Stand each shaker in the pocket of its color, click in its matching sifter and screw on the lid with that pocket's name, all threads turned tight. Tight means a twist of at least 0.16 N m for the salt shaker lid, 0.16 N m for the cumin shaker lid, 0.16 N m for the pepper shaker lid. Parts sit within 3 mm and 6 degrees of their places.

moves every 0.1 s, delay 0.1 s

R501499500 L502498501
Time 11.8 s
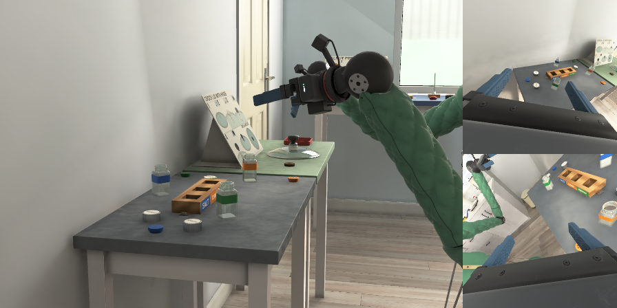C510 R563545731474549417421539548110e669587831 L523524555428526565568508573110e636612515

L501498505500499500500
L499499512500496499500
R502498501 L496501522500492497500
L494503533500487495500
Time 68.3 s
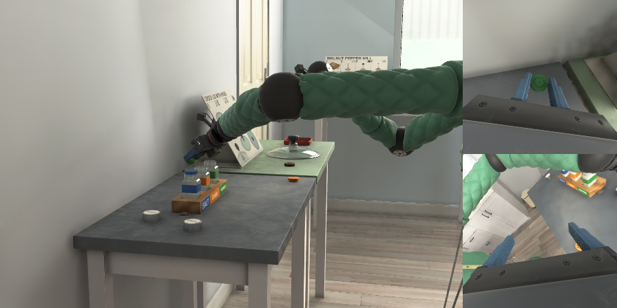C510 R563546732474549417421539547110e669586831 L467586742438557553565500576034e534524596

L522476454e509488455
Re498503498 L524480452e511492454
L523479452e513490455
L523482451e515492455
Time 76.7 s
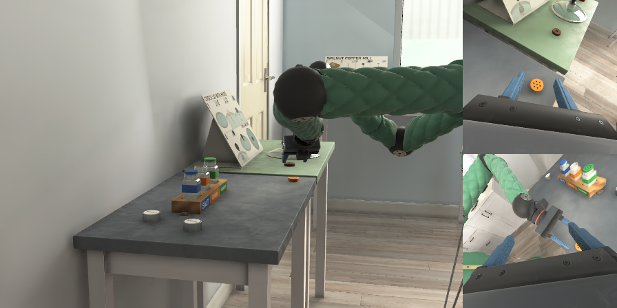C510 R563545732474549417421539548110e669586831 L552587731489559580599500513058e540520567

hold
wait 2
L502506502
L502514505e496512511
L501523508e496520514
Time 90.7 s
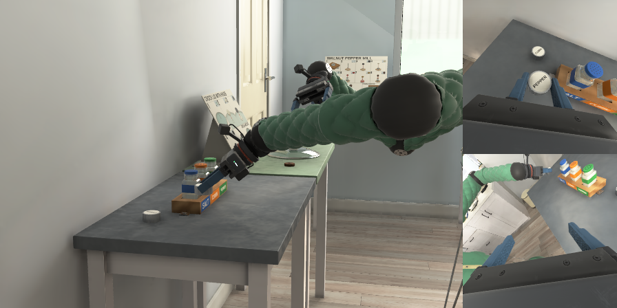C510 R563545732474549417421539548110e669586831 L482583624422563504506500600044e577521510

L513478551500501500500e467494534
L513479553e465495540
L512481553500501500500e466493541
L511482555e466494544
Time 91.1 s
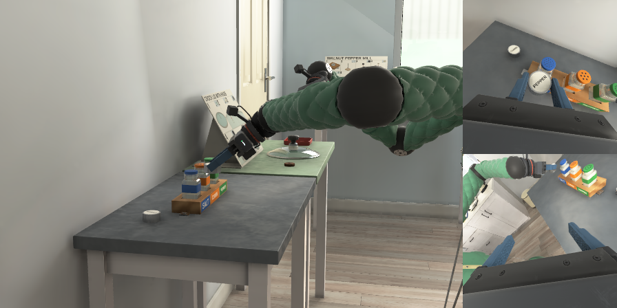C510 R563545731474549417421539548110e669586831 L487574646422563505507500600044e564519524

L511483555500501500500e467493547
L511487556500501500500e468495551
L509489555e470496553
L507495555500501500500e472500554
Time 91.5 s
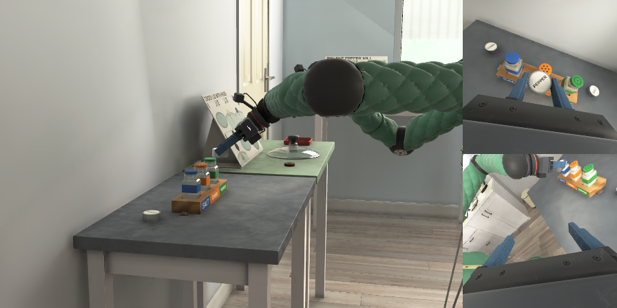C510 R563545731474549417421539548110e669586831 L492568670422563506508500600044e551515543

Re498501498 L505500554e475502554
L500509541e482505542
Re496505498 L495515526
L495509511e494508514
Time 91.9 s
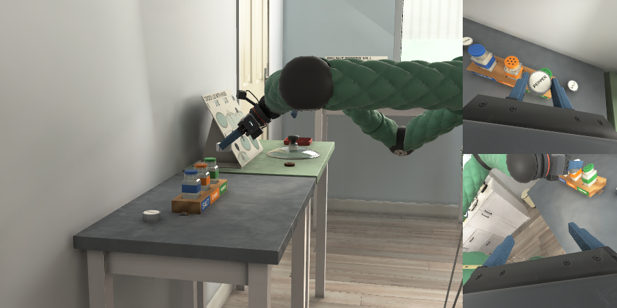C510 R563546732474549417421539547110e669587831 L493570691423563507509500600044e542515563

L498503504
L501503499
hold
hold
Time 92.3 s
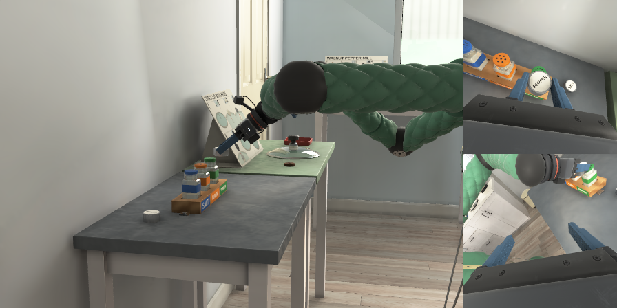C510 R563545731474549417421539548110e669586831 L491573695423563507509500600044e541517566

hold
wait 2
L501499499
L500499498
hold
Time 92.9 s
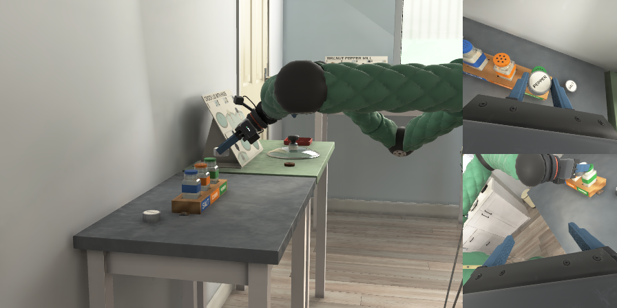C510 R563545732474549417421539548110e669586831 L491573694423563507509500600044e541517566

hold
hold
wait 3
L495498501
L488498501
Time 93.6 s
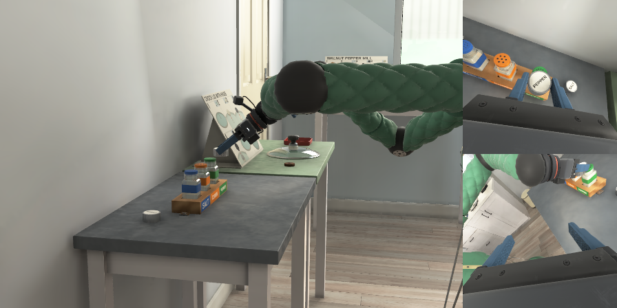C510 R563545732474549417421539548110e669586831 L491573694423563507509500600044e541517566

L484499501
L485500501
L489501501
L494501501
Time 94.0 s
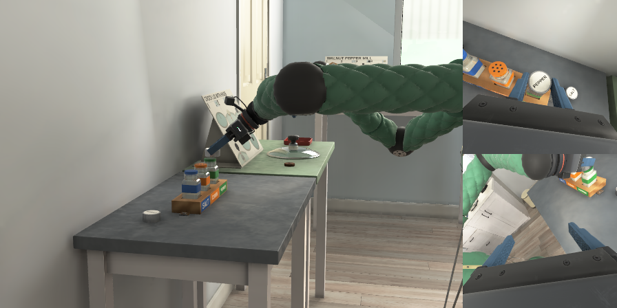C510 R563546732474549417421539548110e669586831 L484573695423563507509500600044e540518567

L498502501
L500504500e498502505
L501505499
L501505500
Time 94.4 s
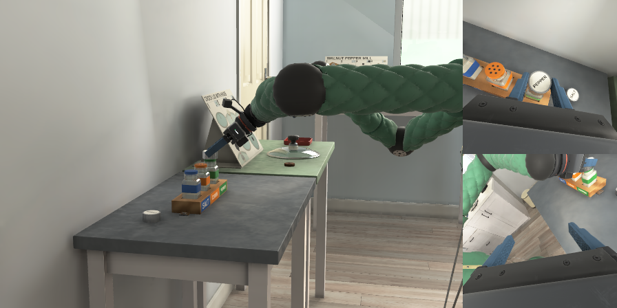C510 R563545732474549417421539548110e669586831 L483575695423563507509500600044e540518567

L501506500
L501505500
L501504500
L502503500
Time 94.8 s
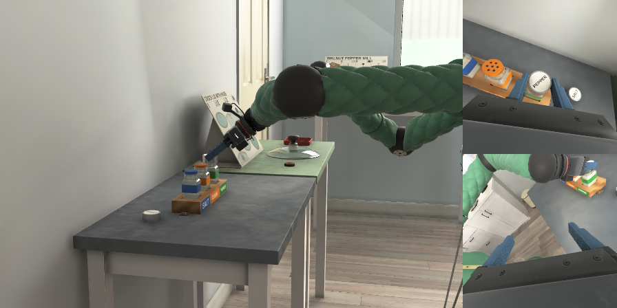C510 R563546732474549417421539548110e669586831 L483578695423563507509500600044e540519568

L502502500
hold
L501501500
hold
L501499500500500500500
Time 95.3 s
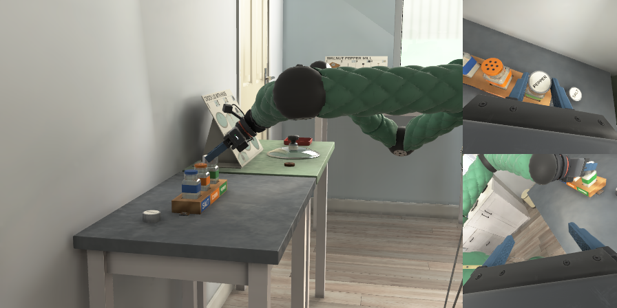C510 R563545732474549417421539548110e669586831 L483579695422563507509500600044e540520568

hold
hold
hold
L501498500
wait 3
L501498500500500500512
hold
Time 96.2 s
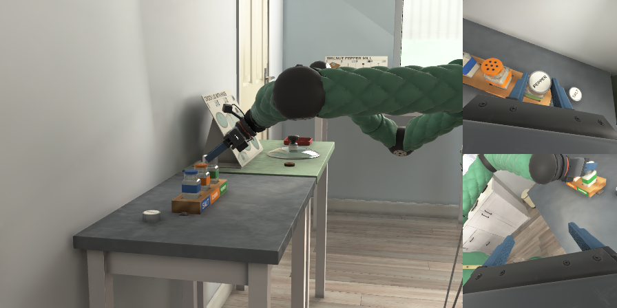C510 R563545732474549417421539548110e669586831 L483579695422563507509500600044e540520568

hold
hold
hold
L501500499500498498500
L502501499500495493500
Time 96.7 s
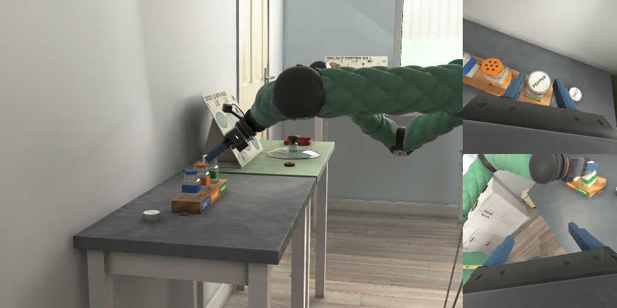C510 R563545732474549417421539548110e669586831 L483579695423563507509500600056e540520568

L502501500500492489500
L502500500500489486500
L501499499500488485500
L501498499501488484500
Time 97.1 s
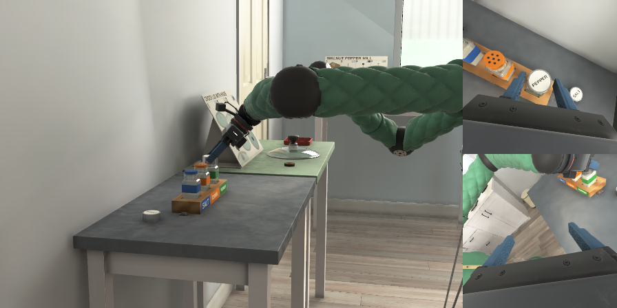C510 R563545732474549417421539548110e669586831 L483580695434575497496500600056e539520572

L502498499502487484500
L502499499503487485500
L502499499503488485500e496504515
L503500499504488485500
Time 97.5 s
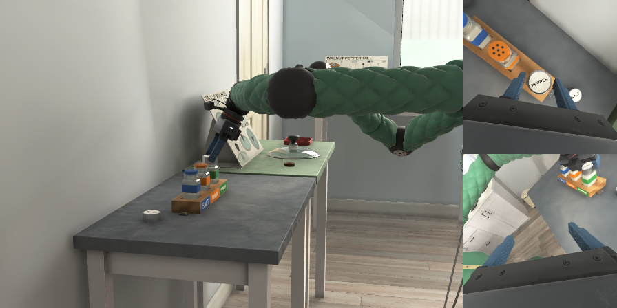C510 R563545732474549417421539547110e669586831 L484580695455589490477500597056e537520577

L503499500505488485500
L502500499505488485500
L501499499506488486500
L502499500507488487500
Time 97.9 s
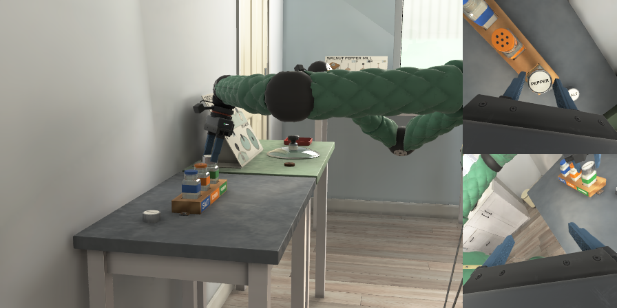C510 R563545732474549417421539548110e669586831 L484580695478597490460500592056e537522580

L502500500507488487500
L502499500508488487500
L502499500507478490500
L502499499504464496500e498506507
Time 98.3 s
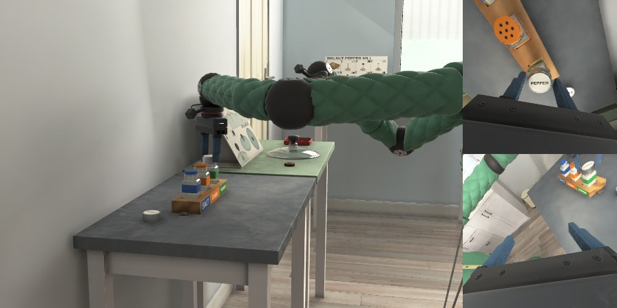C510 R563545732474549417421539548110e669586831 L485580695498600498443500582056e537526580

L501498500501454499500
L501497500500452500500
L501498500500464500500
L501499500500484500500
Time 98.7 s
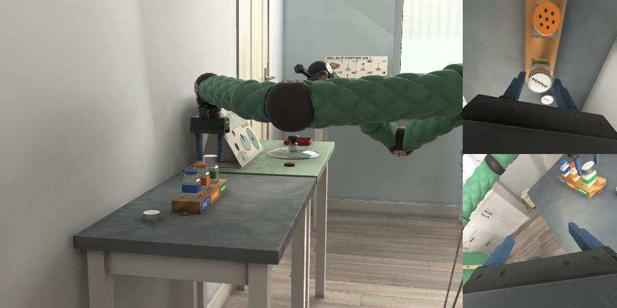C510 R563545732474549417421539548110e669586831 L485580695500600500405501531056e537527579

hold
L501499500500500500460
L501498499500500501460
L501498499500500501460
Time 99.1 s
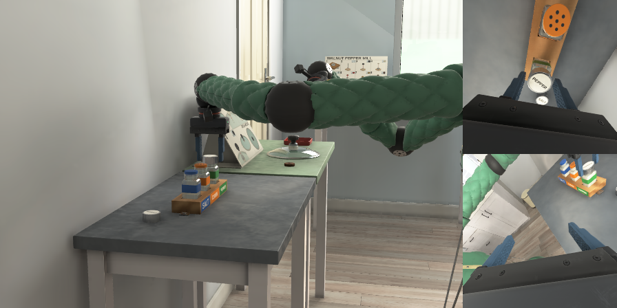C510 R563545732474549417421539547110e669586831 L485581695501600500403501524047e537528579

L501498499500500500460
L501498500500500500490
L501498500500508500490
L501498500500521500490
L501498500500535500500
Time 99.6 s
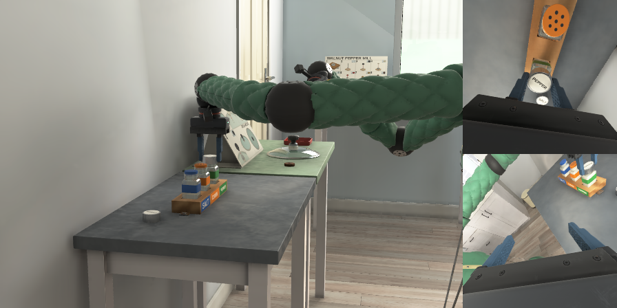C510 R563545732474549417421539548110e669586831 L485581695500600500404500528044e537528579

L501498500500547500500e498499508
L501498500500553500500
L501499500500553500500
L501499500500555500500
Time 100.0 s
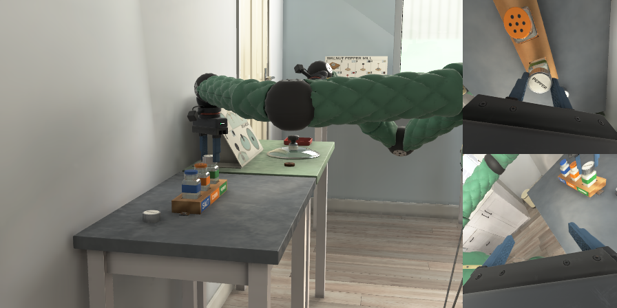C510 R563545732474549417421539548110e669586831 L485581695501600499439501579044e537527579

L501499500501554500500
L501499500501554500500
L501499500501555500500e499501505
L501499500500554500500
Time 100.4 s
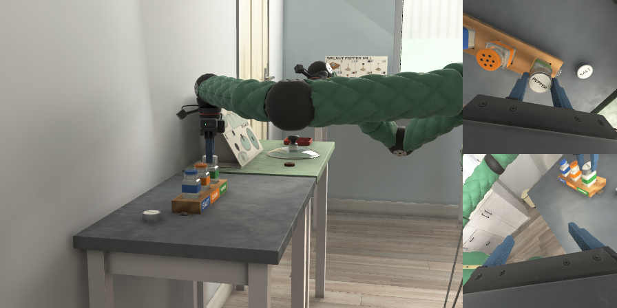C510 R563545732474549417421539547110e669586831 L485581695500600499515501599044e537527579

L501499500500554500500
L501499501501554500500
L501499501501555500500
L501499501501555500500
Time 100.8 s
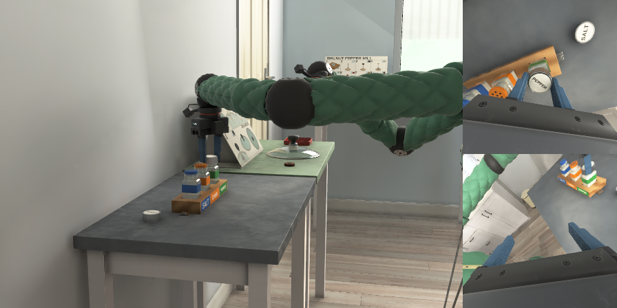C510 R563545732474549417421539547110e669586831 L485581695500600499581501558044e537526579

L501499500501554500500e498501507
L501499500501553500500
L501499501500554500500
L501499501500555500500
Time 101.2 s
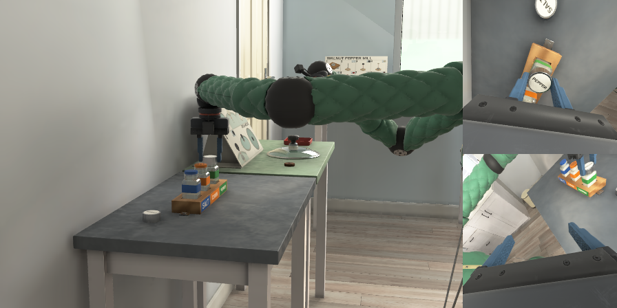C510 R563545732474549417421539548110e669586831 L485581695500600500598500482044e537525579

L501499501500554499500
L501499500501554499500
L502499500501554500500e498501507
L501499500500554500500
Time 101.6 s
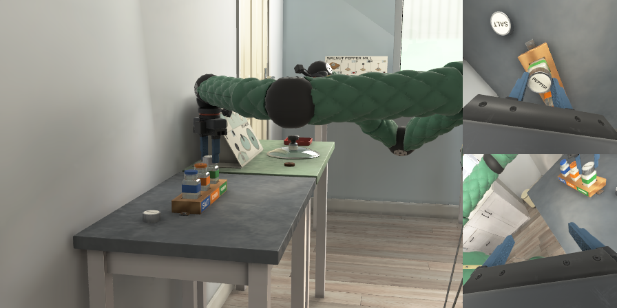C510 R563545732474549417421539548110e669586831 L485581695500600500554500416044e537525579

L501499500500554500500
L501499500500553500500
L501499500500555500500
L501499500500549500500
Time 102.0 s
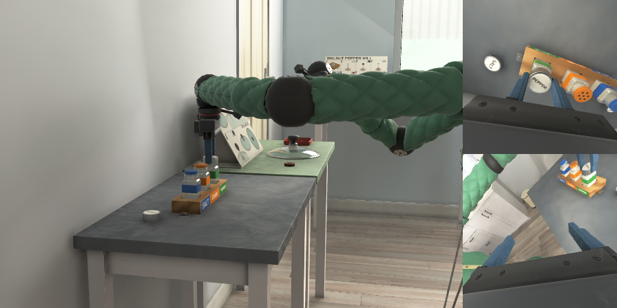C510 R563545732474549417421539548110e669586831 L485581695500600500478500403044e537525579

L501499500500540500500
L501499500500526500500
hold
L501499500500502500500
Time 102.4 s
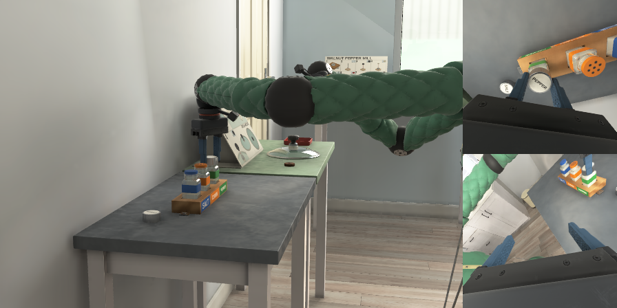C510 R563545732474549417421539548110e669586831 L485582695501600500427500431044e537525579

hold
L501499500500500500512
hold
hold
hold
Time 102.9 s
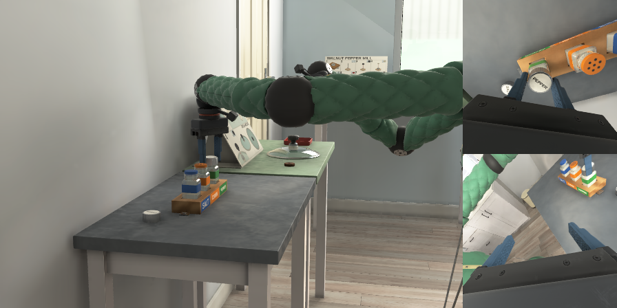C510 R563545732474549417421539548110e669586831 L485582695501600500426500433055e537525579

L501498499
L501498499500492500500e499500505
L501498499500480500500
L501498500500467500500
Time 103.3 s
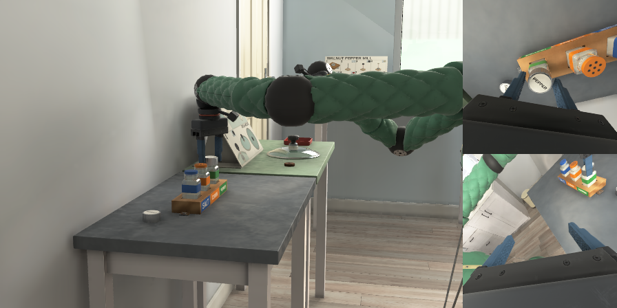C510 R563546732474549417421539548110e669586831 L485582695501600500432500426056e537524579

L501498500500456501500
L501498500500449501500
L501498499500448500500
L501499499500447500500e499501505
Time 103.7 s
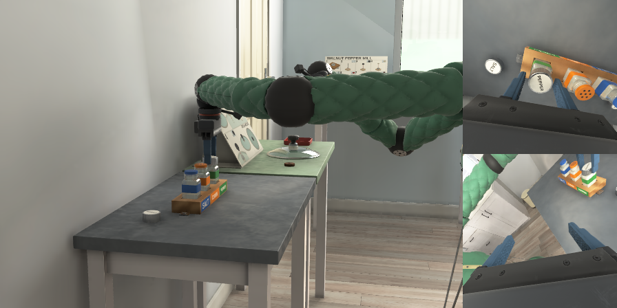C510 R563545732474549417421539547110e669586831 L485581695500600500492500400056e537525579

L501499500500448500500
L501498500500448500500
L501498500500449500500
L501499499500448501500
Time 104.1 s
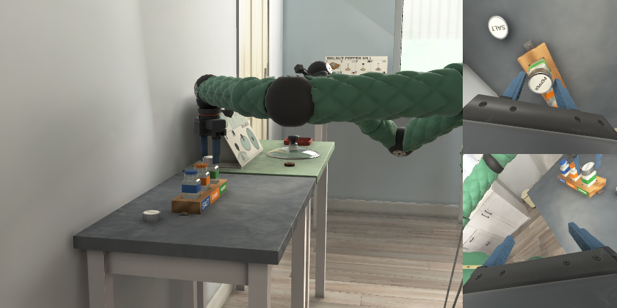C510 R563545732474549417421539547110e669587831 L485582695501600500564500423056e537525579

L501498500500448501500
L501498500501448500500
L501498500501449500500
L501499499500449500500e498502508
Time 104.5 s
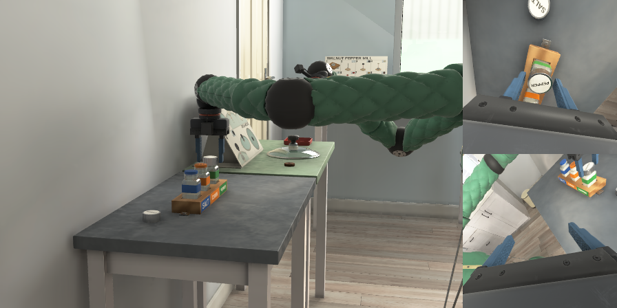C510 R563545732474549417421539547110e669587831 L485582695500600501599500490056e537526579

L501498500500447501500
L501498500500447501500
L501499500500447500500
L501499500500447500500
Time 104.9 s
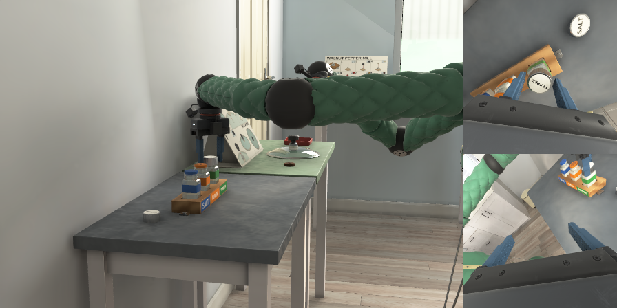C510 R563545732474549417421539548110e669586831 L485582695499600500578500563056e537526579

L501499500500448500500
L501499499500447500500e498502508
L501498499500447500500
L501497499500448500500
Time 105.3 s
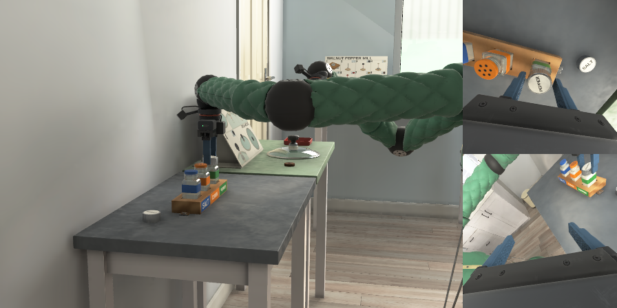C510 R563546732474549417421539548110e669586831 L485582695500600500511500599056e537527579

L502499500500449500500
L501499500500447500500
L501499500500447500500
L501498500500448500500e498501508
